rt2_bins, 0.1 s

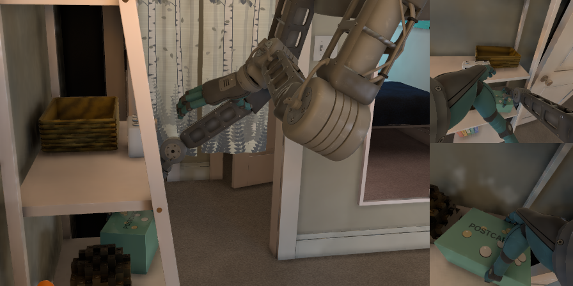R 483 -295 733, 7 27 -96, 97 -23 1, 96, tips 16 -22 117, 20 110 121, 4 108 125, -13 109 120. L 278 -187 1062, 2 -64 -77, -100 -2 -2, 96, tips 15 36 106, 21 -130 107, 4 -130 109, -13 -131 104. Base. Camera 461 968 1341, -15 -94 -30, -99 15 2

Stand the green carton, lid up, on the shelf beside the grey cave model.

0 128 128 128 128 128 128 0 128 128 128 128 128 128 128 128 128 128 128 128 128 128 128 128 128 128 0 128 128 128 128 128 128 128 128 128 128 128 128 128 128 128
